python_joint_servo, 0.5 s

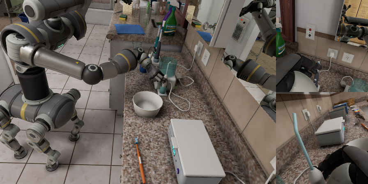R joints 114 -2 -79 69 8 -98 157, 866 68 105, 82 22 -53, 26 -97 0, 17, tips 13 24 104, 19 53 105, 5 53 105, -8 36 47, -18 35 43. L joints 51 116 44 131 98 -83 127, 542 243 415, 60 -44 -66, -57 -82 2, 81, tips 13 10 103, 18 -89 104, 3 -89 105, -11 -90 102, -24 -88 86. Torso joints 95. Camera 925 -796 626, -18 78 -59, 95 29 10
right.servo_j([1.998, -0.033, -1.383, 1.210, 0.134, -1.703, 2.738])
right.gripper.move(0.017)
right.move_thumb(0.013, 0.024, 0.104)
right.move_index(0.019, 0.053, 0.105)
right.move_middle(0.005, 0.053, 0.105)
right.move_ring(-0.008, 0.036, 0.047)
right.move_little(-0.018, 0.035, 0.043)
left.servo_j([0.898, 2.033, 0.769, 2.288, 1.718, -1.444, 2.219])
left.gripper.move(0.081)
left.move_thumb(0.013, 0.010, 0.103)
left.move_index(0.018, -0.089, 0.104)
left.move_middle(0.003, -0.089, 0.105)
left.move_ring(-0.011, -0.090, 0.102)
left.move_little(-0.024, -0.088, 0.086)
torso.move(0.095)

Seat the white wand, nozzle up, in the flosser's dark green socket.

right.servo_j([1.997, -0.033, -1.383, 1.210, 0.133, -1.702, 2.738])
right.gripper.move(0.002)
right.move_thumb(0.015, 0.046, 0.096)
right.move_index(0.018, 0.041, 0.101)
right.move_middle(0.005, 0.043, 0.101)
right.move_ring(-0.009, 0.036, 0.047)
